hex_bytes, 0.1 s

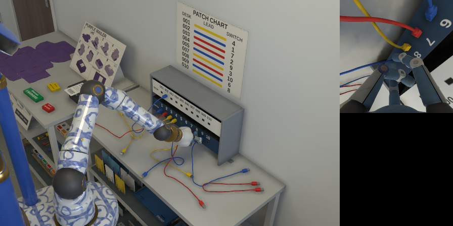R 127 1199 1422, 62 60 51, 45 -80 39, 17, tips 0 28 102, 8 -6 144, -8 -6 144. Base. Camera 1291, 0 59 80, 100 0 0

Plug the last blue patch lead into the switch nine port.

7FE7D27D3800800800E8A800800800800800800800800800800800800
